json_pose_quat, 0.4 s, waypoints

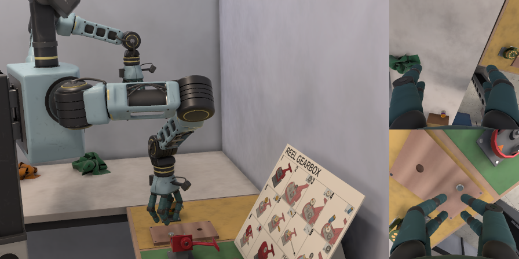R 346 -67 61, 0 1 -100, -87 -50 0, 24, tips 19 -20 131, 19 20 131, -19 20 131, -19 -20 131. L 426 410 330, 0 0 -100, 0 -100 0, 112, tips 19 66 131, 19 -66 131, -19 -66 131, -19 66 131. Base. Camera -215 -1522 679, 40 89 -22, 91 -42 -3
{"right": {"position": [0.346, -0.067, 0.061], "rotation": [0.004, -0.866, 0.500, 0.002], "gripper": 0.024, "thumb": [0.019, -0.020, 0.131], "index": [0.019, 0.020, 0.131], "middle": [-0.019, 0.020, 0.131], "ring": [-0.019, -0.020, 0.131]}, "left": {"position": [0.426, 0.410, 0.330], "rotation": [0.001, 1.000, 0.000, -0.001], "gripper": 0.112, "thumb": [0.019, 0.066, 0.131], "index": [0.019, -0.066, 0.131], "middle": [-0.019, -0.066, 0.131], "ring": [-0.019, 0.066, 0.131]}, "base": [0.000, 0.000, 0.000]}

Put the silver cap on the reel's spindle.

{"right": {"position": [0.339, -0.080, 0.042], "rotation": [0.002, -0.848, 0.530, 0.001], "thumb": [0.019, -0.021, 0.131], "middle": [-0.019, 0.021, 0.131], "ring": [-0.019, -0.021, 0.131]}, "left": {"rotation": [0.000, 1.000, 0.000, 0.000]}}
